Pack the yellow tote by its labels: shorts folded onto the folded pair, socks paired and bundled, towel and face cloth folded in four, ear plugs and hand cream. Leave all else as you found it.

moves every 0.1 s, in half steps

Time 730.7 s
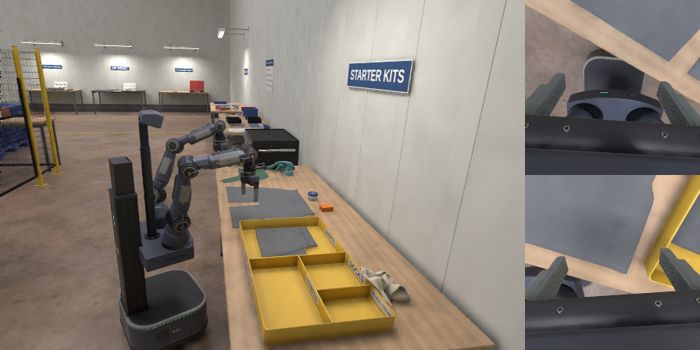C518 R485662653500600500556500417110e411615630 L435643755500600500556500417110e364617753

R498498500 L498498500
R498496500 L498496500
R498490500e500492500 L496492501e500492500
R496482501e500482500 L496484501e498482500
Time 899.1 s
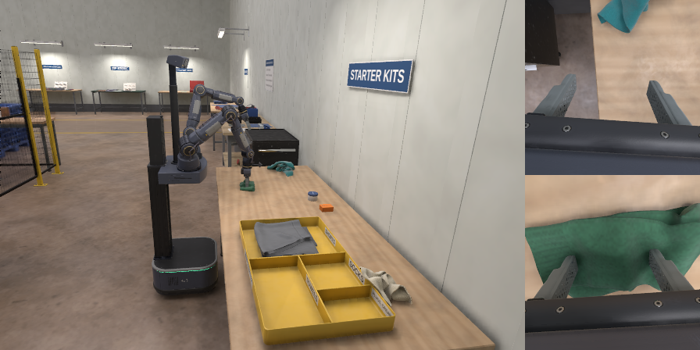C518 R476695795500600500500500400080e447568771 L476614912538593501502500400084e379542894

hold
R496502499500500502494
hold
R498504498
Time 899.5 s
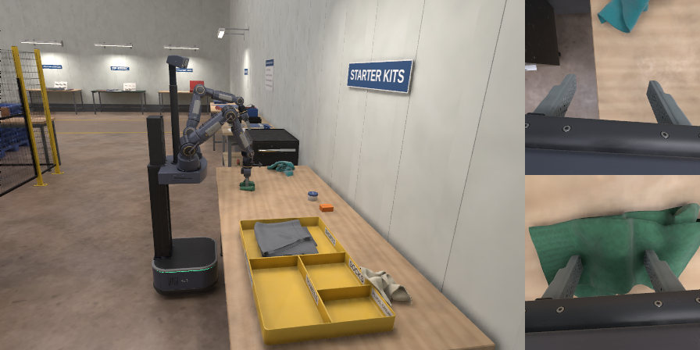C518 R476695795500600500500500400074e448568771 L476614912537593501502500400084e379542894

hold
R498504498500500500493
hold
hold
hold
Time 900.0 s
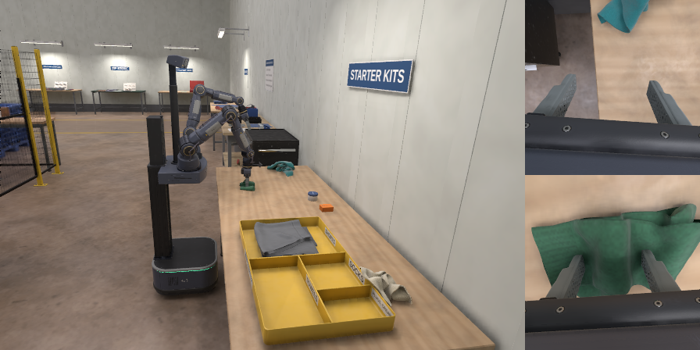C518 R476695795500600500500500400068e448568771 L476614912538593501502500400084e379542894

R497502496500500500493
hold
hold
R496504499
R496504499500500500494
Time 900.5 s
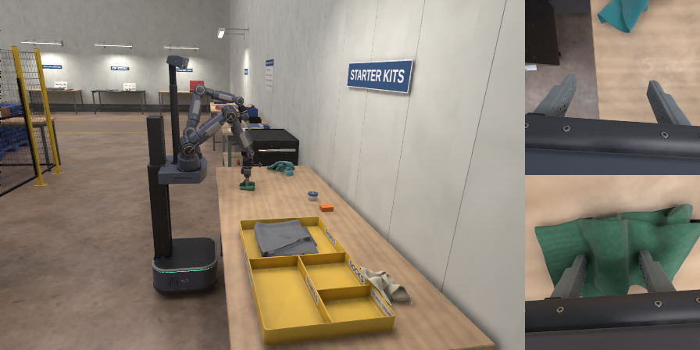C518 R476695795500600500500500400061e448568771 L476614912538593501502500400084e379542894

hold
hold
hold
R498504498500500500493
hold
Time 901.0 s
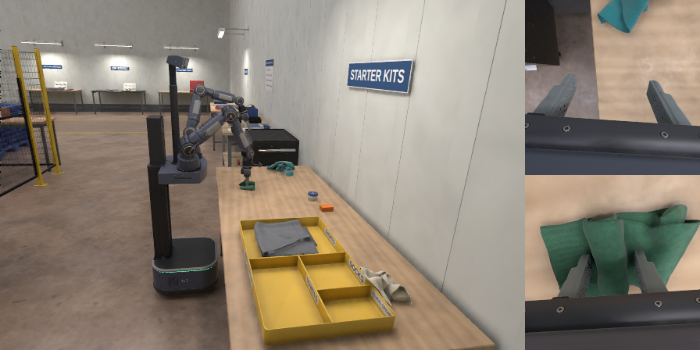C518 R476695795500600500500500400050e447568771 L476614912538593501502500400084e379542894

hold
hold
R497504496500500500493
hold
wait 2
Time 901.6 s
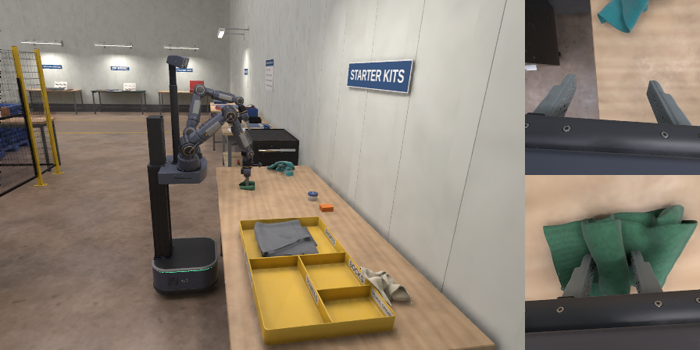C518 R476695795500600500500500400043e447568771 L476614912538593501502500400084e379542894

R498504498500500500493
hold
hold
hold
R498504498500500502493
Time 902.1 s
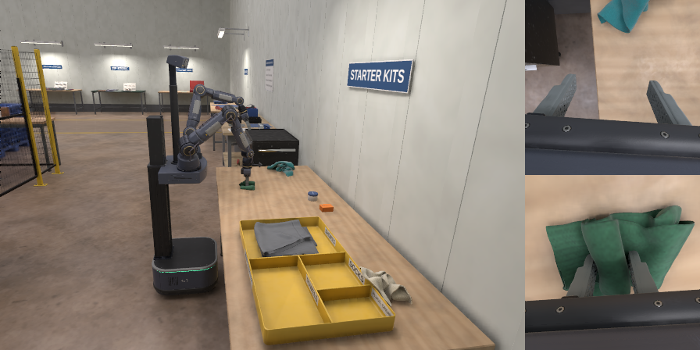C518 R476695795500600500500500400037e447568771 L476614912538593501502500400084e379542894

hold
hold
hold
R498504498500500500492
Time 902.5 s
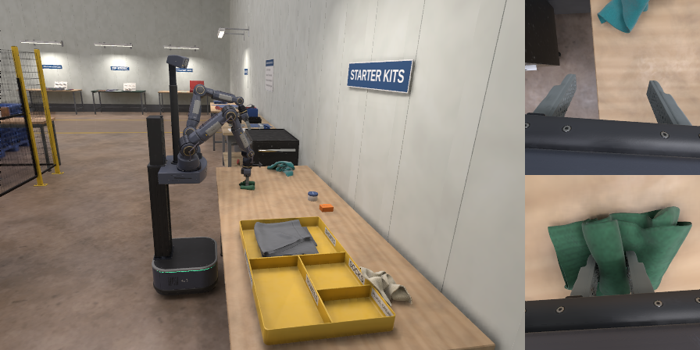C518 R476695795500600500500500400026e448568771 L476614912538593501502500400084e379542894

hold
hold
hold
R497504496500500500493
hold
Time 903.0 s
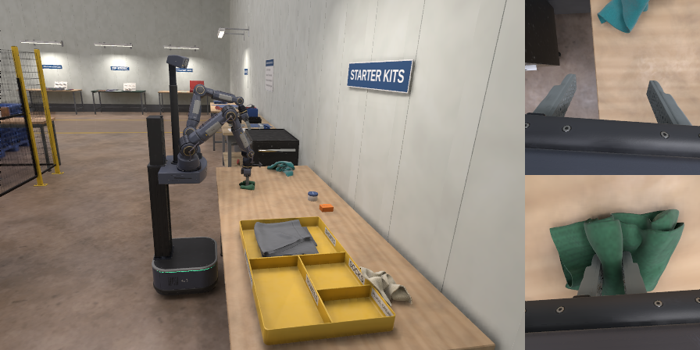C518 R476695795500600500500500400021e448568771 L476614912538593501502500400084e379542894

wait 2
R496504499500500500490
R496504499500500500490
R498504498500500500496
hold
R496504499500500500492
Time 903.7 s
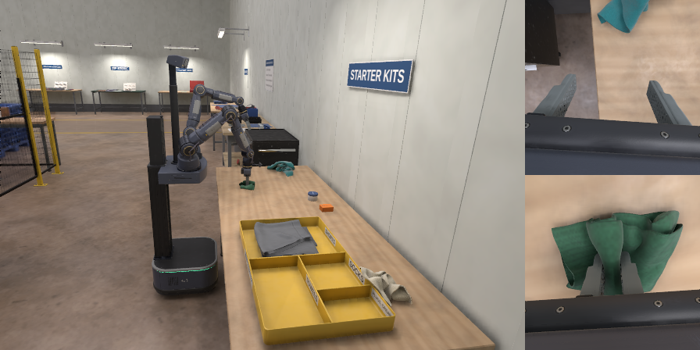C518 R476695795500600500500500400017e447568771 L476614912538593501502500400084e379542894

R496504499500500500492
R498504498500500500491
hold
R497504496502500502492
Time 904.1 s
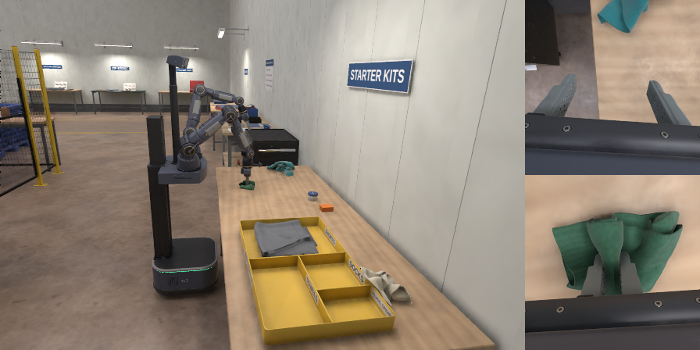C518 R476695795500600499500499400016e447567771 L476614912538593501502500400084e379542894

R497504496502500502492
R498504498500500500493
hold
hold
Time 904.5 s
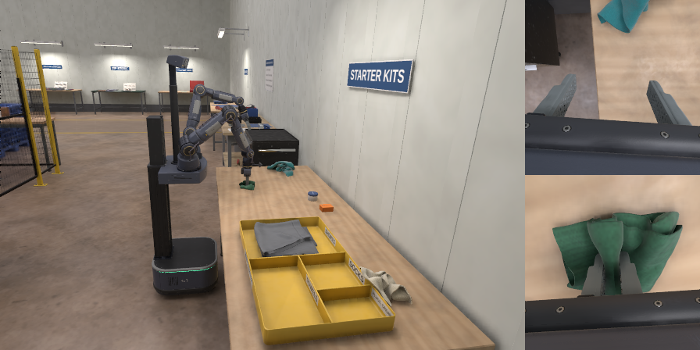C518 R476695795500600500500500400015e447568771 L476614912538593501502500400084e379542894

hold
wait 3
R496496499
R498488498
R498472498
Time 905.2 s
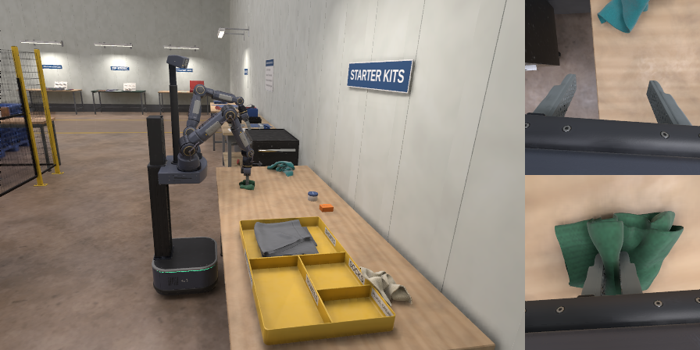C518 R476693795500600500500500400015e447567770 L476614912537593501502500400084e379542894

R500456498
R502446498
R504444497
R505444495
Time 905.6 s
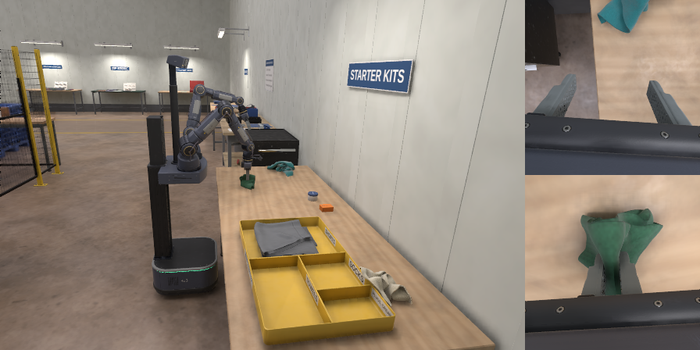C518 R477682794500600500500500400015e441560766 L476614912538593501502500400084e379542894

R507444495
R507446495
R510446496
R512446496500498500500
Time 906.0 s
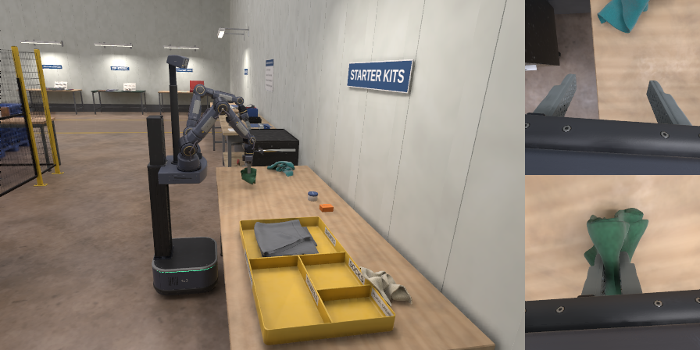C518 R479670793500600500500500400015e436555762 L476614912538593501502500400084e379542894

R513446494500496500500
R515448492500496500500
R517450491500496500500
R521450493500496500500
